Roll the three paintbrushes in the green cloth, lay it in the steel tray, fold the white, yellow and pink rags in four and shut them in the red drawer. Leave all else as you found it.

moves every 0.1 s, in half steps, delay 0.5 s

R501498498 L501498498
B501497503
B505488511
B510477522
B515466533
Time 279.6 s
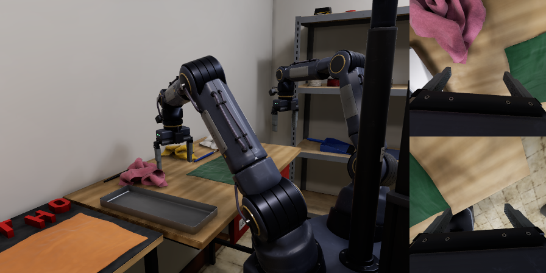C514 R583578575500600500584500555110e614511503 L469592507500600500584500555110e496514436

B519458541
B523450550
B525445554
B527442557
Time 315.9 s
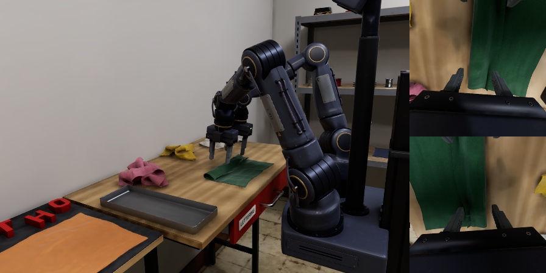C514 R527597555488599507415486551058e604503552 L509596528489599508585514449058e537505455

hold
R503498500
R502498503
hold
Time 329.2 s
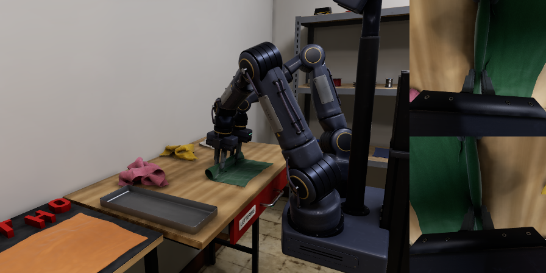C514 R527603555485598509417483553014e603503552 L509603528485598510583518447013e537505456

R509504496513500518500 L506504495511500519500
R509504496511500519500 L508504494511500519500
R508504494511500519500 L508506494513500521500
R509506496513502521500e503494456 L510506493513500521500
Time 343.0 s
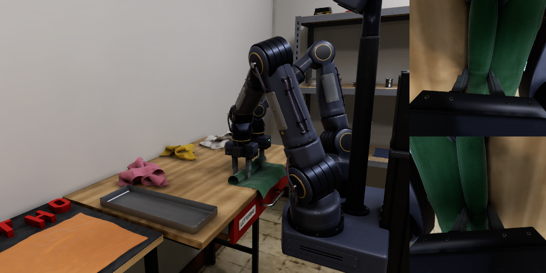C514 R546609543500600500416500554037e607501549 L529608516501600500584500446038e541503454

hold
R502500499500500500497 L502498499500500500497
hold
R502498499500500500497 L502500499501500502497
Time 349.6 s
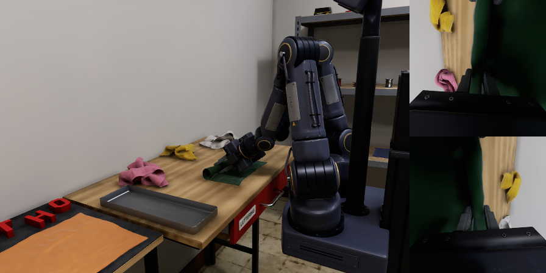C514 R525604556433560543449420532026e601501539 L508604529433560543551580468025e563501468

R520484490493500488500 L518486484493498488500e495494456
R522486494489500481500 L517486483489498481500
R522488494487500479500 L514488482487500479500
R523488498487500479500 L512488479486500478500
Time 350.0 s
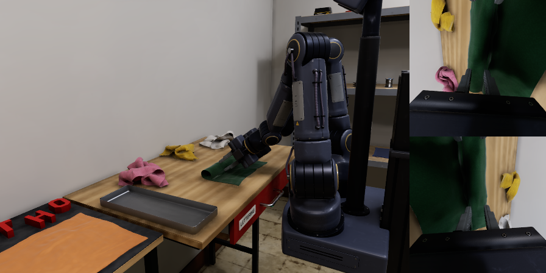C514 R531600553434563541446422533026e612499541 L513600526434563541554578467026e567499460

R526490501486500478500 L511490477486500478500
R526492501486500478500 L511492477487502479500
R526494501486500478500 L510494476486502478500
R526496501488500477500 L510496476486500478500
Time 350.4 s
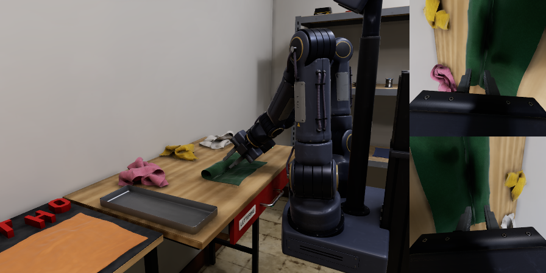C514 R535597551440572536439430537026e621499545 L517597522440572536562570464026e566498450

R526498501487500475500 L511498477485500476500
R524500502484500472500 L509500479484500475500
R523502501483500473500 L509502479483500473500
R522504499483500473500 L509504479483500473500
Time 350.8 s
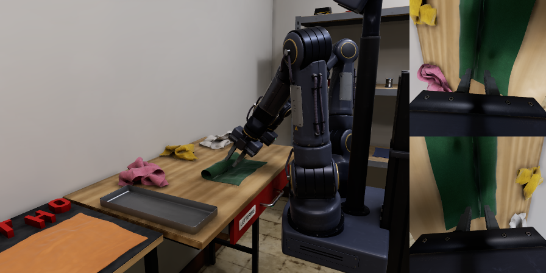C514 R541595551453584528429445544026e629500550 L519595518453584529572555457026e559498440

R523504501484498472500 L510504480483500473500
R524506502484500472497 L509506479484500472500
R524508502483500473497 L509508479484500472500
R520508500484500475500 L507508480484500475500
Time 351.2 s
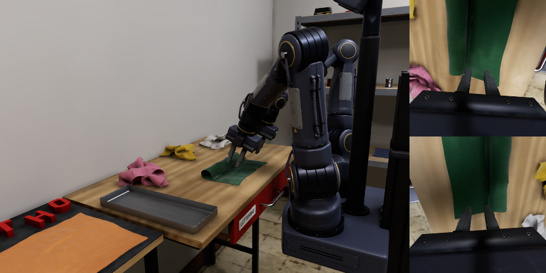C514 R546595552470594518420465549026e630501552 L521595513470594518580535452026e556499437

R512504499491500484500 L505506489491500484500
R506500498496500495500 L504502495
L503498498
hold
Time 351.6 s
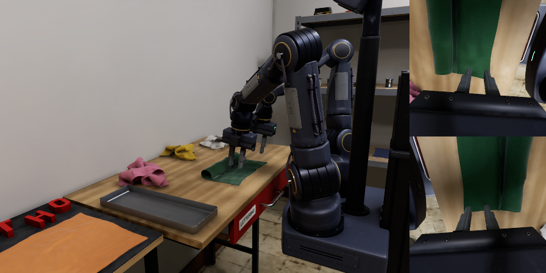C514 R551596552490599506415489552026e626500551 L523596508491599506585511449026e553499440

hold
hold
R503516498 L502516499
R505534494 L500532497
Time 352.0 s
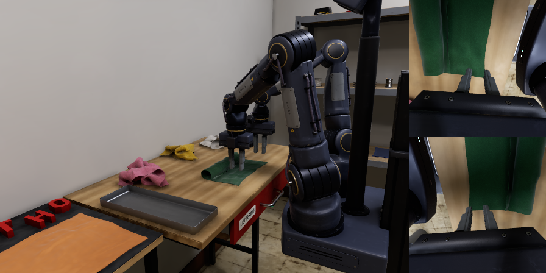C514 R553597552500600500414500552023e621500551 L524597506501600501586500448026e551500444

R506540491 L499540496
R506538491 L502538496
R505530494 L503528498
R502520496e483500490 L503520498
R502516499 L502516499
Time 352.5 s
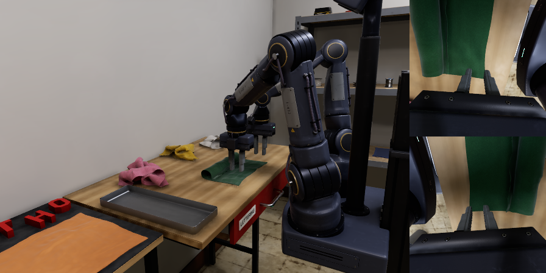C514 R553599552500600500414500552023e620500551 L524599506500600501586500448026e551500445

R500514500500500500497 L499516498500500500495
R498508501
R498504501500500500504 L498504501500500500494
R498504501500500500505
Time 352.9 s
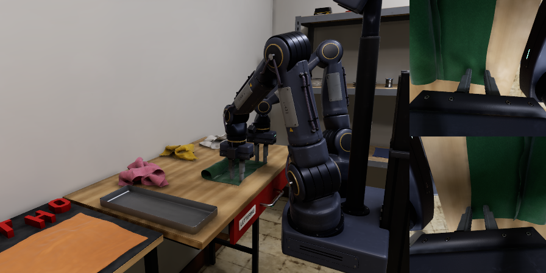C514 R554607550500600500414500552023e616500551 L524607506500600501586500448026e550500449

R497504502500500500505 L496504501
R497504502 L496504501500500500494
R497504502501500502496 L496504501
R495504504 L494504502498500501495
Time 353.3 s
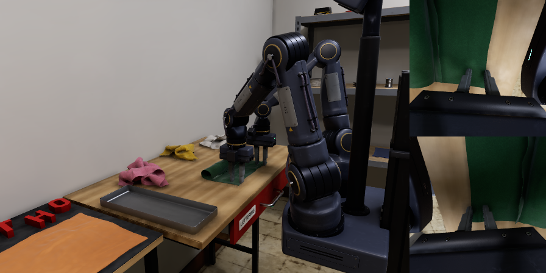C514 R553609551500600500414500552017e613500549 L523609506501600501586500449023e549500451

R495504504500500500497 L492504503
L496504501500500500497
R498504501
L500504500501500502497
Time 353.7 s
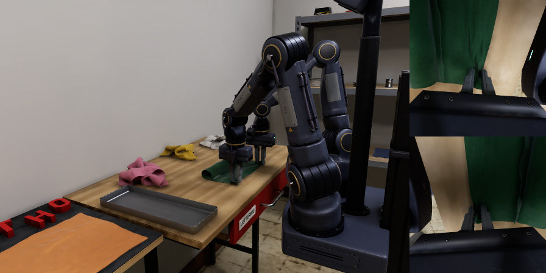C514 R553609551500600499414500552008e613500549 L523609506501600501586500449014e549500452

R501504502502500499497
hold
L499504498500502500504
R500504500500500500504
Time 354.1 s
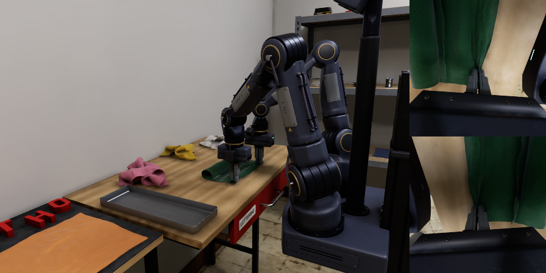C514 R552609551500600499414500552002e612501549 L522609507501600500586499449003e548501453

hold
R501500502 L499502498
R496484505499500498500 L496486501498500497500e505498504
R491468509498500497500 L492468506496500495500
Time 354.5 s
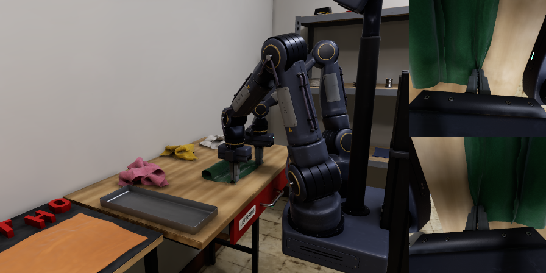C514 R552609551500600500414500552002e612501549 L522609507500600501586500449002e549501453

R490460510496500495500 L489460508496500495500
R487460509497500492500 L486460508496500495500
R483462510497500492500 L484462509495500494500
R481468511495500494500 L483468510494500492500
R479470513495500494500 L479470513494500492500
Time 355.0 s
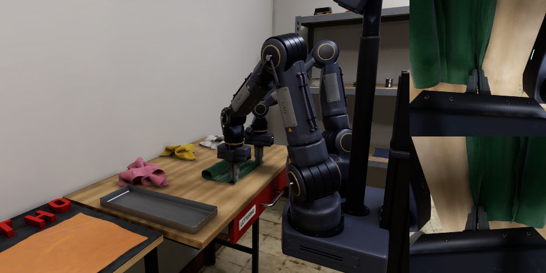C514 R551608552501600499414501552002e612501549 L521608507501600500585499448002e549501453

R478472514496500491500 L478472514495500494500
R476478515496500491500 L475478513497500492500
R475486516495500494500 L472486516496500491500
R471494518495500494500 L469494518494500492500
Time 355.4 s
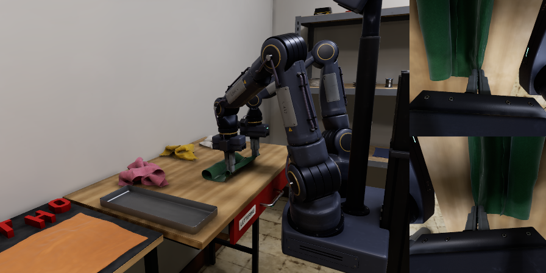C514 R548599554506600497415506552002e612501550 L518599509506600497585494448002e548501453

R466498522496500491500 L467500519495500494500
R462500523496500491500 L462500523495500494500
R460502524495500494500 L460500524495500494500
R460502524495500494500 L460500524495500494500
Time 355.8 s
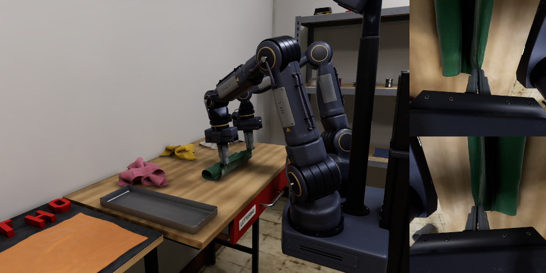C514 R543594558512599493415514551002e606502550 L513594513512599494585487449002e545502457

R462502523497500492500 L462502523497500492500
R465504520497500492500 L465506520497500492500
R469508518495500494500 L469510518495500494500
R473516517496500495500 L470516517495500494500
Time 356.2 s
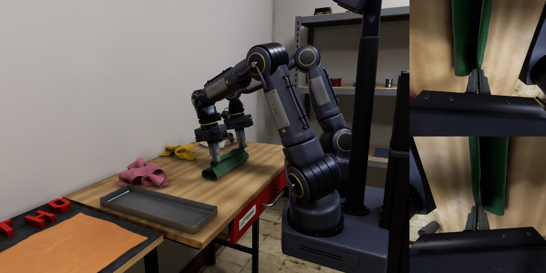C514 R534593563518598489416521551002e592506552 L504593518518598489584479449002e538507469

R473520517496500495500 L472520516495500494500
R475522516497500492500 L475522513496500495500
R478522514497500492500e456536505 L478522514496500495500
R481518511496500495500e465530503 L481518511496500495500
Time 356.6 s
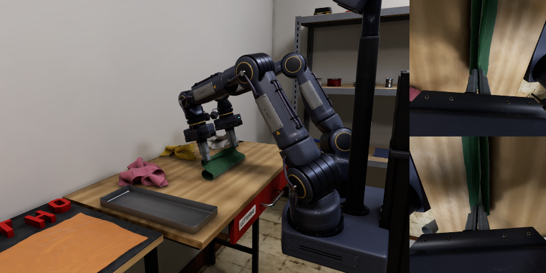C514 R527594567523596486418527550002e584511553 L497594522523596487582473450002e533512475

R483516510498500497500e470530507 L484516509496500495500
R485516511498500497500 L486516508499500496500
R489514508498500497500 L486516508499500496500
R489512505498500497500 L488512507498500497500
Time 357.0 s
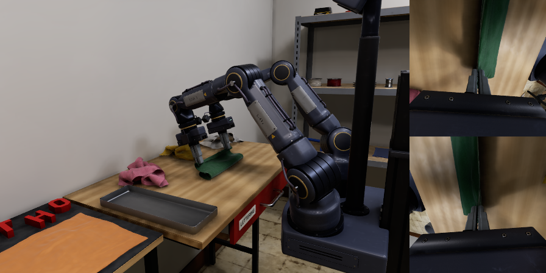C514 R520598571528594483419533549002e574518556 L490598526528595483581467451002e526519482

R492512506499500496500 L491512504498500497500
R495508504 L496506501499500498500
R500502500500500500500 L500502500
L502498499
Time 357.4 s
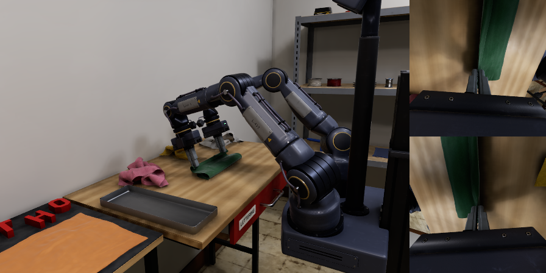C514 R516602574532593481420537548002e567525558 L486602529532593482579463452002e521527487

hold
hold
hold
R514482492502500503500 L513482491502500503500e518480494
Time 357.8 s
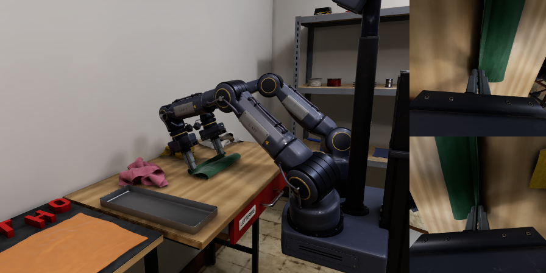C514 R514605575534592480421539548002e564528558 L484605530534592480578461452002e519530489

R525466484505500506500 L525466484503500508500e533456481
R533460481506500508500 L533460481504500509500
R531466482506500508500 L532468479505500506500
R531474482505500506500 L530474480505500506500
R532474479504500509500 L532474479504500509500
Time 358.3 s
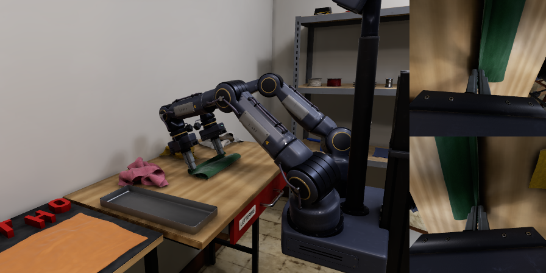C514 R514605575533592480421539548002e564528558 L484605530534592480579461452002e519530489

R533476481504500509500 L534476478505500511500
R535478480506500508500 L534478478505500511500
R535484480506500508500 L534484478504500509500
R536490478507500510500 L535490480504500509500
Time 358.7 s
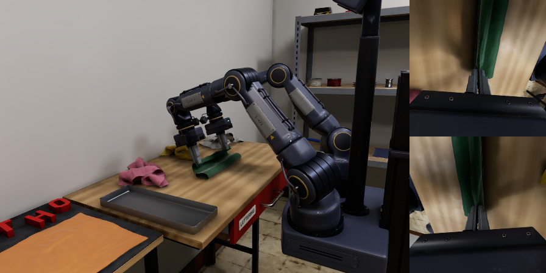C514 R520598571528595483419533549002e574518555 L490598527529594484581467451002e527520483

R536498478507500510500 L536498478506500508500
R538504477507500510500 L540504476507500510500
R540512476505500511500 L540510476505500511500
R540516476505500511500 L538516477505500511500
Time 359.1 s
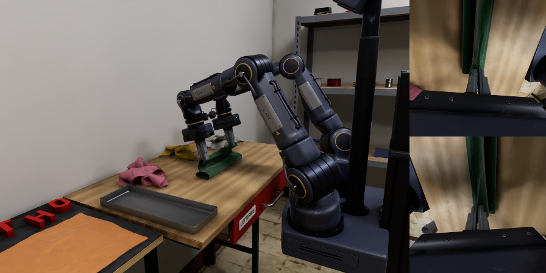C514 R527593567522597487417526550002e585510553 L497593522522597488583475450002e534511474

R538520477507500510500 L538520477505500511500
R535520480507500510500 L534520478507500510500
R530520483506500508500 L529520482506500508500
R528522484504500505500 L527524483505500506500
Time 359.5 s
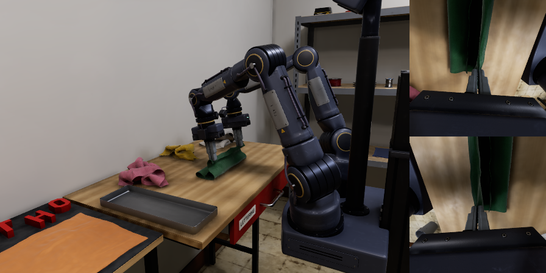C514 R534592563514599491416517551002e597505551 L505592518515599492584483449002e541505465

R524524485504500505500 L524526485502500506500e516494491
R522526486502500506500 L522526486502500506500
R522526486502500506500 L522526486504500505500
R521526487504500505500 L521524487504500505500
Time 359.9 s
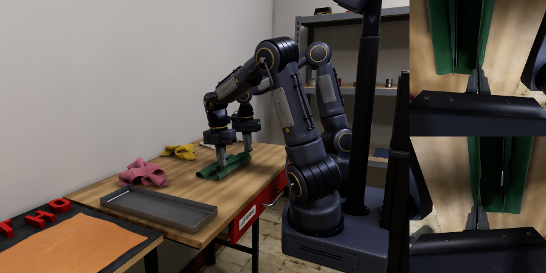C514 R542597558507600496415508552002e607502550 L512597513507600496585492449002e546502457

R517522490 L517522490
R514518492501500502516 L515518489501500502516
R509510496 L508510494
Re497498492
